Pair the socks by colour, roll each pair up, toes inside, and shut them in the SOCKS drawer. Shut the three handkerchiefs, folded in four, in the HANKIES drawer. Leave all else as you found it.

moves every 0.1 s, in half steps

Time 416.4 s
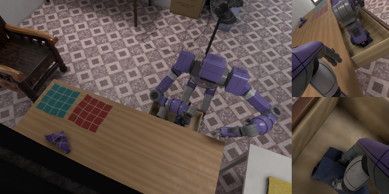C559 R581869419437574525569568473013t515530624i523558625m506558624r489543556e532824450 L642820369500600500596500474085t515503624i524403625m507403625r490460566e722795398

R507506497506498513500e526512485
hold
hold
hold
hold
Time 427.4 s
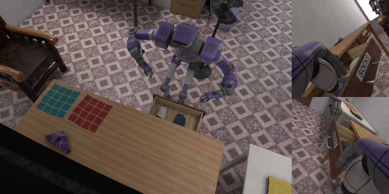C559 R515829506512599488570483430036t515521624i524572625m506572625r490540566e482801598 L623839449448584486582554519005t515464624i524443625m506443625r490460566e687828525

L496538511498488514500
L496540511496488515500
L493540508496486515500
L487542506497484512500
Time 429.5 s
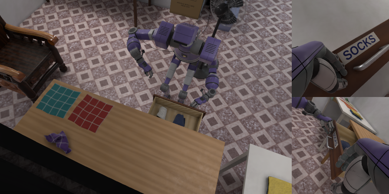C559 R515829506512599488570483430036t515521624i524572625m506572625r490540566e482801598 L607868447440567456554574540005t515464624i524443625m506444624r490460566e663840546

hold
hold
hold
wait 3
L497500493e504502494
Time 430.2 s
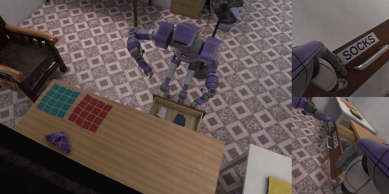C559 R515829506512599488570483430036t515521624i524572625m506572625r490540566e482801598 L607868448440567456554574540005t515464624i524443625m506443625r490460566e662840547

L493500486e510502484
L491500476e508506476
L486502467e502510468
L484502461e500512462
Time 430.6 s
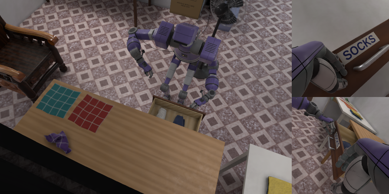C559 R515829506512599488570483430036t515521624i524572625m506572625r490540566e482801598 L605868443440567456554574540004t515464624i524443625m506445625r490460566e663841542

L482500458m500497501e498512459
L481500456e495512458
L481500456e495512458
L482500458m500496501e495510458
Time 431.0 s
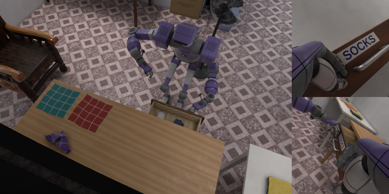C559 R515829506512599488570483430036t515521624i524572625m506572625r490540566e482801598 L601868434440567456554574540004t515464624i524443625m506445624r490460566e662844533

L482500458e493510457
L481500456m500495502e491508458
L480500459e491506458
L479500457e489506459
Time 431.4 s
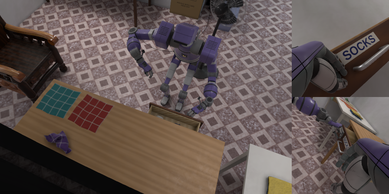C559 R515829506512599488570483430036t515521624i524572625m506572625r490540566e482801598 L597868425440567456554574540005t515464624i524443625m506445625r490460566e660845523

L481500456m501494502e486506458
L482500458e486504458
L481500460m501494502e487502460
L482500458e485502459
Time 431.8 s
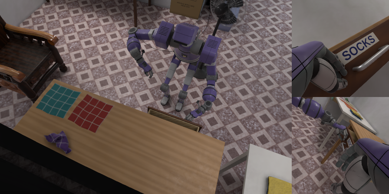C559 R515829506512599488570483430036t515521624i524572625m506572625r490540566e482801598 L593868416440567456554574540005t515464624i524443625m507443625r490460566e657846514

L481500456m500495502e484502457
L479500457e482500458
L480500459m500496502e481498460
L482500462e482496462
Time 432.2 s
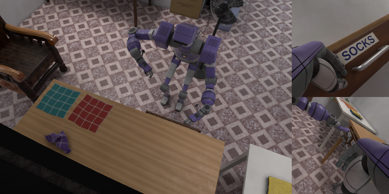C559 R515829506512599488570483430036t515521624i524572625m506572625r490540566e482801598 L589868407440567456554574540006t515464624i524443625m506442626r490460566e653847505

L484500466e484496468
L489500472
L491500482m500497501
L496500491
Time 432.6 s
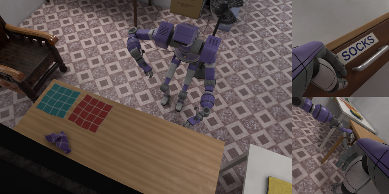C559 R515829506512599488570483430036t515521624i524572625m506572625r490540566e482801598 L587868401440567456554574540006t515464624i524443625m506442626r490460566e650846499

hold
Lm500498500
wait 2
L499500498m500498501
L497500495
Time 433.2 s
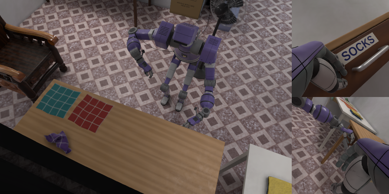C559 R515829506512599488570483430036t515521624i524572625m506572625r490540566e482801598 L586868400440567456554574540005t515464624i524443625m506443625r490460566e650846499

L496500491
L495502489
L494502487
L494500487
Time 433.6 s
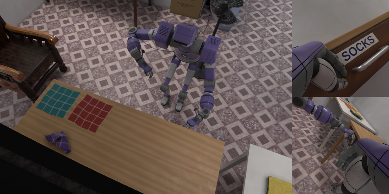C559 R515829506512599488570483430036t515521624i524572625m506572625r490540566e482801598 L586868398440567456554574540005t515464624i524443625m506443625r490460566e649846497

L495502489m500498501
L495502489
L494500487
L496500487
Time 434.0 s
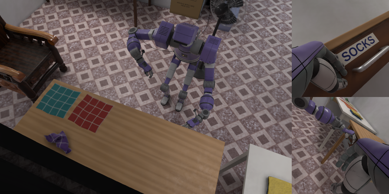C559 R515829506512599488570483430036t515521624i524572625m506572625r490540566e482801598 L585867396440567456554574540004t515464624i524443625m506446624r490460566e648845495

L495504485
L500502500m500493502
L503504501m500491503
Lm500493503
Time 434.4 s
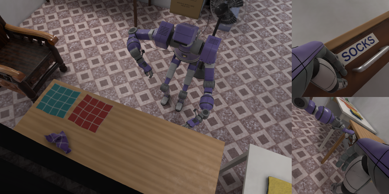C559 R515829506512599488570483430036t515521624i524572625m506572625r490540566e482801598 L585867396440567456554574540004t515464624i524443625m506445624r490460566e648845495

Lm499493503
L498502496500500500500
hold
R498500496500502500500 L504502498t500504500i500496500m500488502
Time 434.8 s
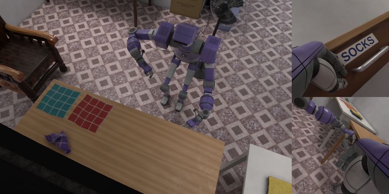C559 R515829506512599488569483430036t515521624i524572625m506572625r490540566e482801598 L585868397440566456554575539005t515464624i524443625m506444625r490460566e647845495

R498496492500506500500 L511502508t500510500i500490500m500481501
R497492484500512500500 L517498521t500515500i500485500m499474500
R493488477500520500500 L524492535t500514500i500486500m499476499
R491486467500524500500 L528490544m500493499
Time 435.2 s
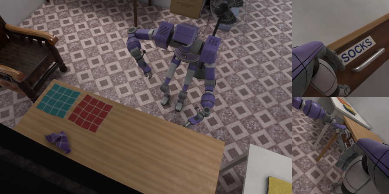C559 R513827501511599487561483423036t515521624i524572625m506572625r490540566e481799597 L589867402440567456554574540042t515479624i524427625m505416625r490460566e651846500

R491482458500528500500 L527484547m501505500
R490480456500530500500 L520478541501500497500m501509500
R493484466498522501500 L511476528505500496500
R491490477498514501500e492496488 L505476515506500495500
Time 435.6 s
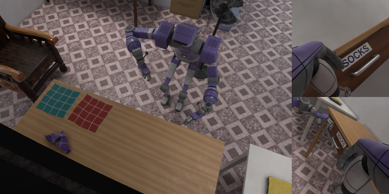C559 R511824493508599485546483413036t515521624i524572625m506572625r490540566e475790592 L593862410442569457555572542042t515482624i524425625m506424625r490460566e659845508

R491492482498510501500e514574478 L503478512505500493500m500501500
R495492480498508501500e539646448 L501478511504500494500
R496492478498508501500e565676413 L501478511504500494500e534482493
R494488469500512500500e586668374 L500462513506500490500e542476486
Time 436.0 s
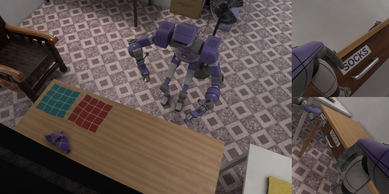C559 R510822489507598483540482410036t515521624i524572625m506572625r490540566e484816581 L593857413446574459559567544042t515482624i524425625m506425625r490460566e667842507

R491482453502520499500e595632337 L497428521511502486500e536476483
R488476439503526501500e591586325 L493404528514502482500e518484473
R489476436503528501500e572538350 L491398522516498481500
R489476436501528502500e557512377 L484400517516496479500
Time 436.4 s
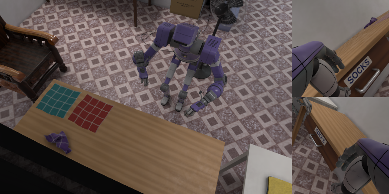C559 R508817476505598483522482404036t515521624i524572625m506572625r490540566e503836546 L592837418457584467568554551042t515482624i524425625m506425625r490460566e671838501

R489480436501526502500e544496406 L477416511518494478500
R489482436501526502500e537490420 L469424504520490477500
R489484436501524502500e535486430 L460428499521488479500
R489486441501522502500e531486441 L454436497519490480500
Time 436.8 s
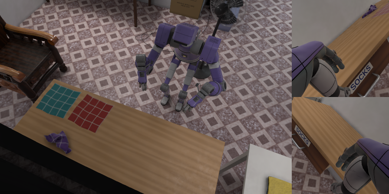C559 R505813462502599483504483402036t515521624i524572625m506572625r490540566e511834527 L585821419474594478571534562042t515482624i524425625m506425625r490460566e663832480

R490490447499520503500e530486452 L453444494517490481500
R494492454499518503500e528490462 L454452491516492481500
R496494464498514501500e522492472 L461464492511494486500
R496496478498510501500e514494482 L473478495507496492500
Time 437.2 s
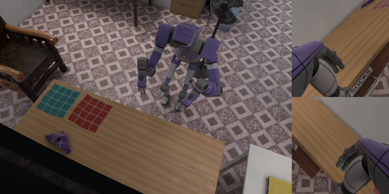C559 R504811452499598483492483402036t515521624i524572625m506572625r490540566e517831518 L576812418487598486570518569042t515482624i524425625m506425625r490460566e649823462

hold
R499500498
R500502500 L500500500500500500500
hold
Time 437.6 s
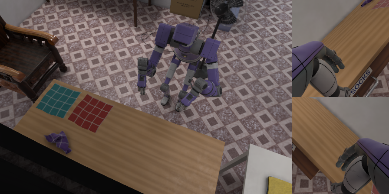C559 R504811452498598482491482402036t515521624i524572625m506572625r490540566e518831517 L575811418488599487570517570042t515482624i524425625m506425625r490460566e646821460

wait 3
Rt500498501i500503501m500498499
Rt500489502i498513502m499485490
Rt500477501i496524501m499473471
Rt500472498i494526498m500477460
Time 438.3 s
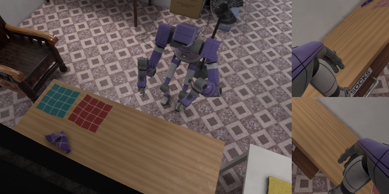C559 R504811452498598482491482402051t515505626i521592627m505549604r490540566e518831517 L575811418488598487570517570042t515482624i524425625m506425625r490460566e646821460

Rt500478497i494519496m501489464
Rm501499481
Rm500499492
Rm500500497
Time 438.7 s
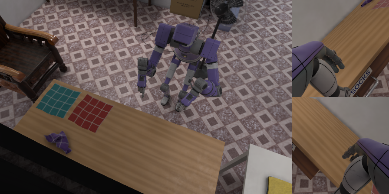C559 R504811452498598482491482402071t515488623i516605624m506544576r490540566e518831517 L575811418488598487570517570042t515482624i524425625m506425625r490460566e646821460

hold
Rm500500499
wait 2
Lt500501501i500499501m500501500
Lt500507501i499491502m499509497
Lt500518501i496480501m499524479
Lt500525499i495477499m500530459
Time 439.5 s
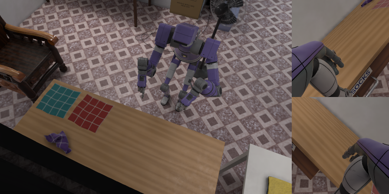C559 R504811452498598482491482402071t515488623i516605624m506544575r490540566e518831517 L575811418488598487570517570048t515489625i522414627m505437618r490460566e646821460

Lt500523498i494480497m501520460
Li495489497m501506477
Lm501502491
Lm500500495
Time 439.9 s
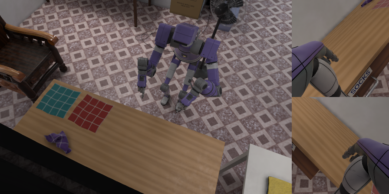C559 R504811452498598482491482402071t515488623i516605624m506544575r490540566e518831517 L575811418488598487570517570071t515512623i516395624m506457579r490460566e646821460

Lm500499496
hold
hold
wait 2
R502500499500498500500
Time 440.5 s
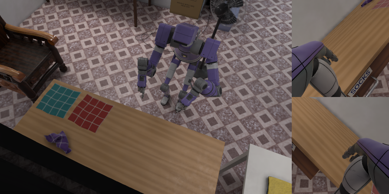C559 R504811452498598482491482402071t515488623i516605624m506544575r490540566e518831517 L575811418488598487570517570072t515512623i515394624m506456575r490460566e646821460

R504500498501494502500
R508498494499490503500
R514496491496484506500e493498503
R517496490495478507500e487498506
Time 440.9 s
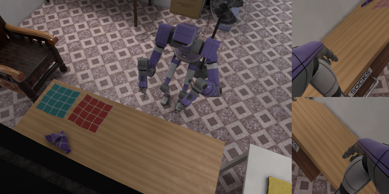C559 R506810450497598481502481402072t515488623i516605624m506544575r490540566e517831517 L575811418488598487570517570072t515512623i515394624m506456575r490460566e646821460

R523498487495474507500e486498507
R528498484493470508500e486498507
R532496484491464509500e482496509
R540496485489458510500e480496510
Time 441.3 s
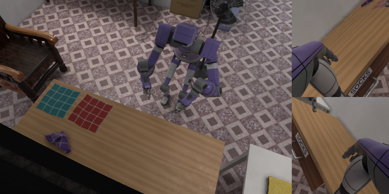C559 R513810447496597474527476407072t515488623i516605624m506544575r490540566e514830519 L575811418488598487570517570072t515512623i515394624m506456575r490460566e646821460

R545498487489454510500e478496510
R550498489488452508500e477494511
R553498495487450504500e474494515
R557500499485446501500e473494517
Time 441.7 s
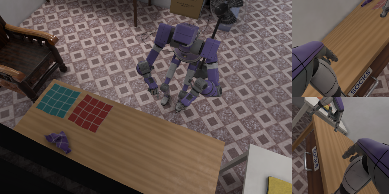C559 R524809445502594465561471426072t515488623i516605624m506544575r490540566e508829521 L575811418488598487570517570072t515512623i515394624m506456575r490460566e646821460

R562500504484444499500e471494518
R562500510484446494500e471492518
R561498517483446488500e468490522
R557494522483450484500e469490524
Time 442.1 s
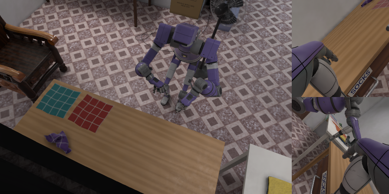C559 R539809447522588458582460460072t515488623i516605624m506544575r490540566e502827525 L575811418488598487570517570072t515512623i515394624m506456575r490460566e646821460

R551490524482454477500e467488525
R546486527483458473500e467486525
R536480525484464468500e468486526
R525476524486472462500e468484526
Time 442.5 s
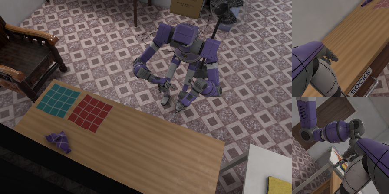C559 R549804453552575458579439491072t515488623i516605624m506544575r490540566e495824531 L575811418488598487570517570072t515512623i515394624m506456575r490460566e646821460

R512472516489480459500e467482529
R502468508492490455500e468480531
R493466495492504451500e470482534
R487468482495520452500e473486540
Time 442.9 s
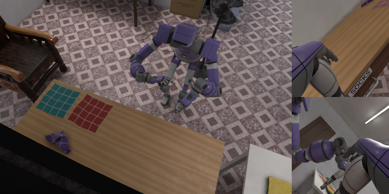C559 R550796453574550455555416498072t515488623i516605624m506544574r490540566e487819538 L575811418488598487570517570072t515512623i515394624m506456575r490460566e646821460

R486476471499532456500e475488541
R485484463503542465500e479488539
R477490458509546472500e483484528
R461486447513550476500e479476517
